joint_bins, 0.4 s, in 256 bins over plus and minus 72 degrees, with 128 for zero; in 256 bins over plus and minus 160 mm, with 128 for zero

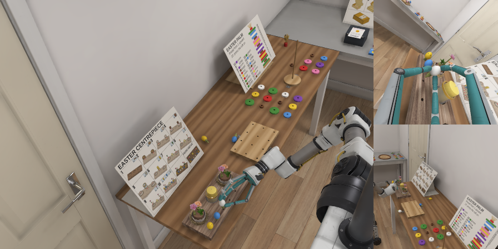R joints 33 71 -87 95 11 43 107, 464 -200 80, 36 90 -25, 92 -30 23, 24, tips 0 -19 199, 17 10 200, -15 7 199. Torso joints 399. Base. Camera 21 509 1388, 45 -55 -70, -83 -55 -10

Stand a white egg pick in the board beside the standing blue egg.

128 129 128 129 128 128 128 13 128 127 128 129 128 128 128 130 128 128 128 128 128
